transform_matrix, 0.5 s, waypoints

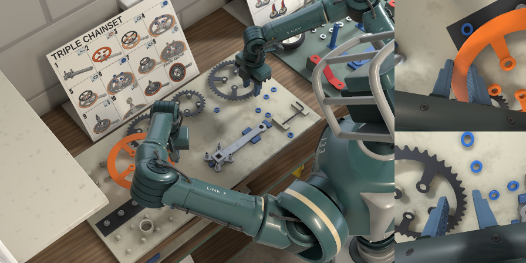R 508 -163 56, 0 0 -100, -99 10 0, 36. L 500 191 62, 0 1 -100, 70 71 1, 22. Base. Camera -178 693 1347, 43 -39 -81, -71 -70 -4
right matrix: -0.100 -0.995 0.001 0.508 -0.995 0.100 -0.004 -0.163 0.004 -0.001 -1.000 0.056; gripper: 0.036
left matrix: -0.714 0.700 0.004 0.500 0.700 0.714 0.010 0.191 0.004 0.010 -1.000 0.062; gripper: 0.022
base: 0.000 0.000 0.000

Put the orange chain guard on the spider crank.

right matrix: -0.100 -0.995 0.001 0.508 -0.995 0.100 -0.004 -0.163 0.004 -0.002 -1.000 0.056
left matrix: -0.130 0.992 -0.002 0.377 0.992 0.130 0.006 0.113 0.006 -0.001 -1.000 0.070; gripper: 0.000
